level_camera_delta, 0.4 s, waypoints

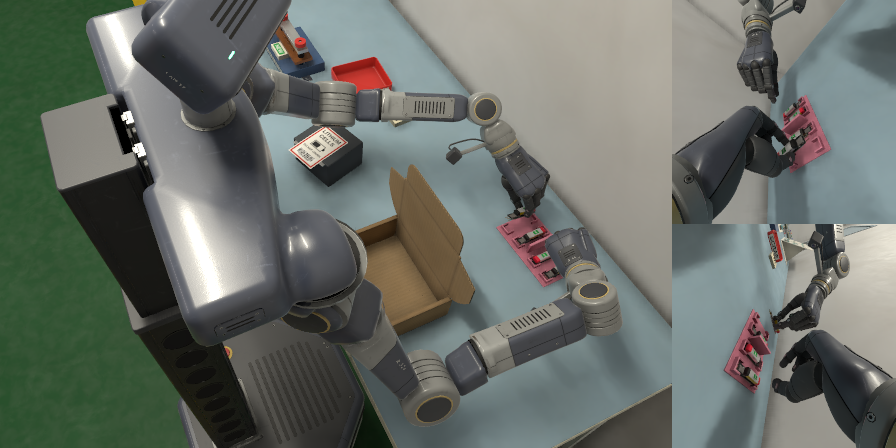R 452 956 588, 48 77 42, -39 -24 89, 10, tips 15 29 125, 15 65 126, 6 43 74, -10 41 66, -21 39 59. L 394 979 716, 31 94 -10, -46 24 85, 3, tips 15 -33 124, 16 -58 125, 7 -45 62, -10 -42 56, -22 -42 50. Base. Camera 1032, 0 82 57, 100 1 0

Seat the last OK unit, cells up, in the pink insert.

R500500500500500500499t500500500i500499500m500500500r500500500l500500500 L501517500500500500497t501489497i502511496m500500500r500500500l501500500
